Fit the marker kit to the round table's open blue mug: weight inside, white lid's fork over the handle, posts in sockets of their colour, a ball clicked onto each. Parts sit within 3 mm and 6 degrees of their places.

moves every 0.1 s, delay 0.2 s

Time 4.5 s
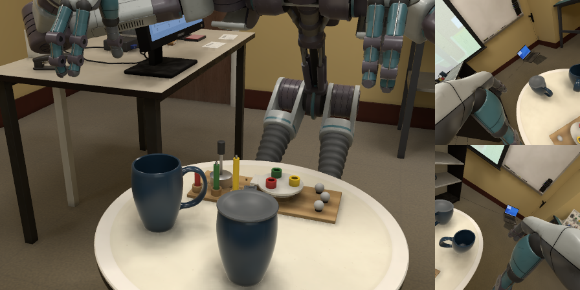C523 R446548459500600500463500407119t521487652i530630654m506630655e391552560 L562541421499600500536500593119t521514652i530370654m506370654e660561443

hold
Li499500500m500502500
Li497500500m500524498
Li494500500m500554482
Li493500499m502566454
Lm503548449
Lm502520464
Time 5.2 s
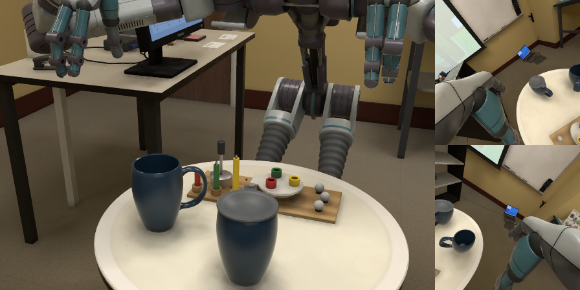C523 R446548459500600500463500407119t521487652i530630654m506630655e391552560 L562541421499600500536500593095t521514652i524372653m506425634e660561443

Lm501505485
Lm500502492
Li499501500m500501494
L497501502t500497501i499504501m500500496
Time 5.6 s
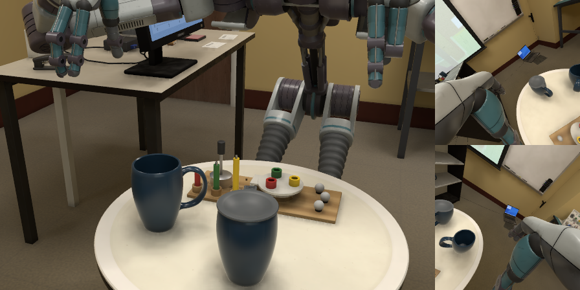C523 R446548459500600500463500407119t521487652i530630654m506630655e391552560 L562541421499600500536500593084t521514652i522374654m508446597e660561443

L493503506500499500500t500493501i500507500e496497497
L485508513500498500500t500490501i500507499e495492495
L477512521500497500500t500489500i500508499e491486492
L468516528500496500500t500490500i500508499e485481488
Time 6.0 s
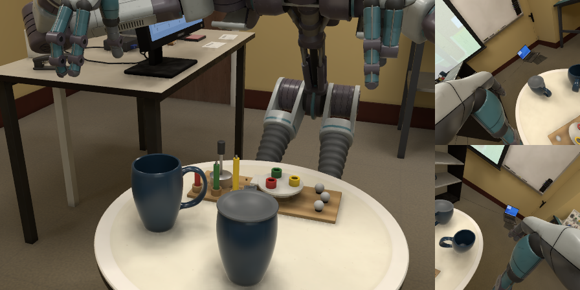C523 R446548459500600500463500407119t521487652i530630654m506630655e391552560 L559543424500600500535500594072t522507653i522384655m508446593e659559442

L463518533500495500500t500490500i500509500e479475484
L461520535500494500500t500490500i500510500e474471481
L462521534501494500500t500489500i500511500e468469482
L462521534501495500500t500489500i500511500e464469482
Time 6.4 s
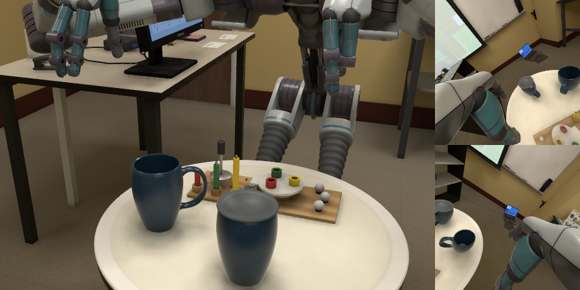C523 R446548459500600500463500407119t521487652i530630654m506630655e391552560 L545550436500600499528500596054t522494653i521395654m508446593e650550436

L462521534501495501500t500489500i501511500e459469484
L462522534500495501500t500489500i501511500e454469485
L462522533500495500500t500490500i501511500e449471486
L462524533501495500500t500491500i500504500e445474489
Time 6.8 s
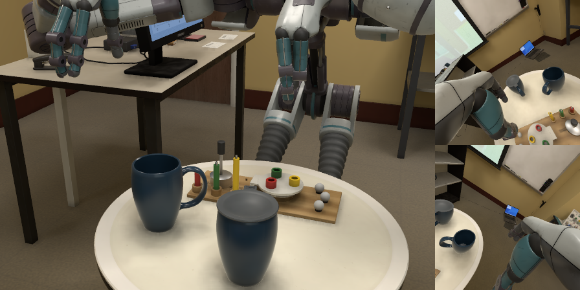C523 R446548459500600500463500407119t521487652i530630654m506630655e391552560 L529559449500600500520500598033t522480653i522409655m508446593e634537429

L462525533501495500500t500491500i500504500e442476492
L464526532500495501500t500498500i500504500m500500499e443470496
L466527530500496500500t501488497i502517496m500500497e445464499
L474526524500497500500t500499500i500501500m501500500e456464502
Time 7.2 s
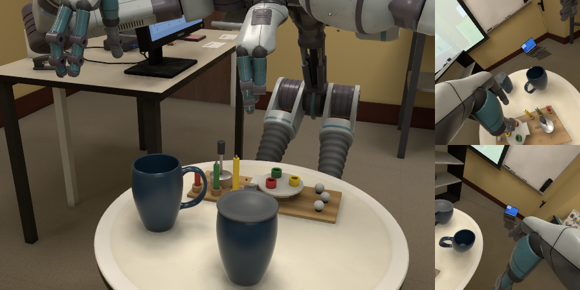C523 R446548459500600500463500407119t521487652i530630654m506630655e391552560 L513570462500600500513500599020t521471653i523415655m508446593e611526425

L482523516501498500500i500498500m500500501e470472503
L491517508t500493499i500504499m500500499e483482504
L497513503501499501500t500501501i500497501m499500501e493490502
L500508500t500496499i500501500m499500500e498490502
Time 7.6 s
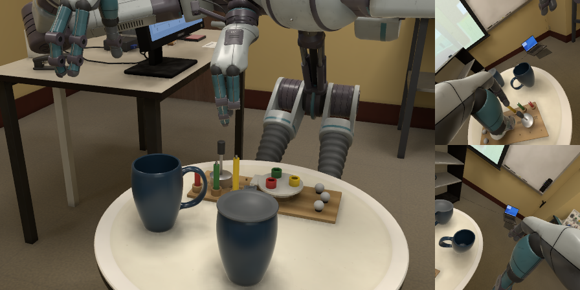C523 R446548459500600500463500407119t521487652i530630654m506630655e391552560 L505579470501600500510500600014t522467653i523421654m509446592e596515426

L500505500t499504501i499493502m500500501e501488501
Le500488502
hold
hold
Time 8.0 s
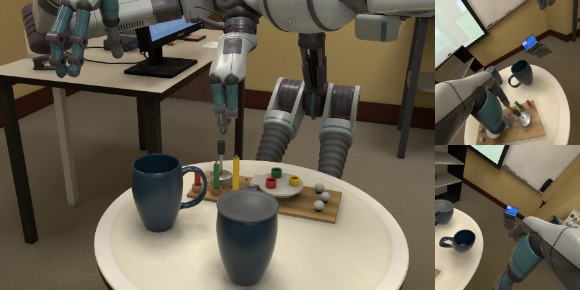C523 R446548459500600500463500407119t521487652i530630654m506630655e391552560 L504582470500600500509500600014t521466653i523418655m508446592e596510426

hold
hold
hold
L500501500
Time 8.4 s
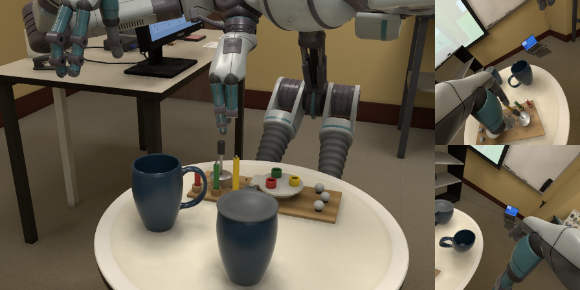C523 R446548459500600500463500407119t521487652i530630654m506630655e391552560 L504582470500600500509500600016t521467653i523417655m509446593e596510426

L499503498e499497501
L497508496e497492502
L496514496e494490503
L496519497e493496502
L498519498
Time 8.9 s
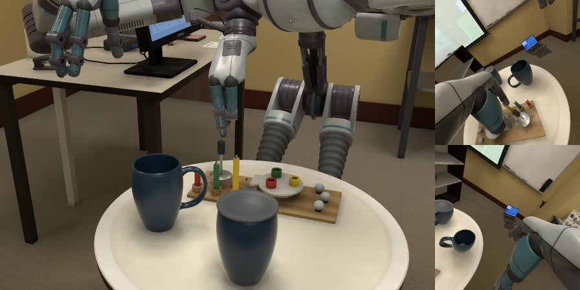C523 R446548459500600500463500407119t521487652i530630654m506630655e391553560 L504584469500600500509500600016t521467653i523417655m509446592e595508427

L500515499
L501509500
L500505500
hold
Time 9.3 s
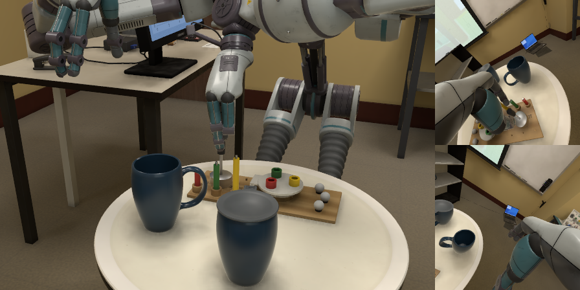C523 R446548459500600500463500407119t521487652i530630654m506630655e391552560 L503591468500600500509500600016t521467653i523417655m509446593e593510426

hold
hold
Lt500497500i500503500
Lt500494500i500507500
Lt500491500i501507500
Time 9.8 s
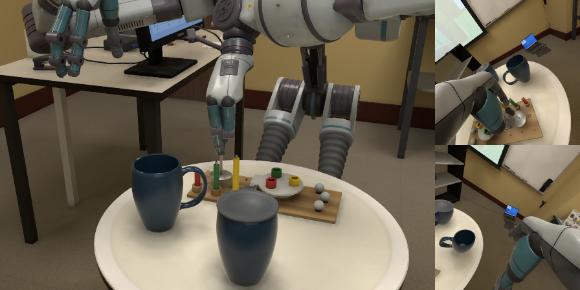C523 R446548459500600500463500407119t521487652i530630654m506630655e391552560 L503592468500600500509500600015t521467653i523417655m509446592e593510426

Lt500495500i501507500
Lt500496500i501506500
Lt500500499i500502500
Lt501495498i501505498m500500499
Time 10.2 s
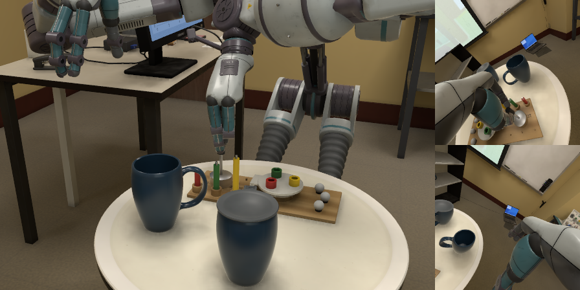C523 R446548459500600500463500407119t521487652i530630654m506630655e391552560 L503591468500600500509500600004t521460653i524426655m509446592e593510426

Lt501488496i502511495m500500496
Lt502483495i503516494
Lm500500496
Lm500500496
L500498500m500500496
